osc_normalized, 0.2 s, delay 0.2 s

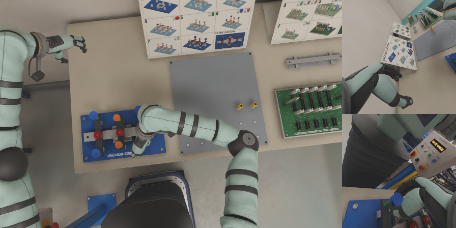R 362 -25 92, 0 0 -100, -71 71 0, 27, tips 13 19 104, 20 58 105, 4 59 104. L 663 123 296, 0 0 -100, -49 87 0, 50, tips 13 -8 105, 20 -71 106, 5 -71 106. Base. Camera 308 -125 1042, 17 -2 -99, -15 -99 0

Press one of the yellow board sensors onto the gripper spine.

[0.010, -0.023, 0.120, -0.001, 0.000, -0.015, 0.01, 0.000, 0.000, 0.000, 0.000, 0.000, 0.000, 0.007, -0.001, 0.007, 0.000, 0.000, 0.000, 0.000, 0.000, 0.000, -0.24, 0.000, 0.000, 0.000, 0.000, 0.000, 0.000, 0.000, 0.000, 0.000, 0.000, 0.000, 0.000]
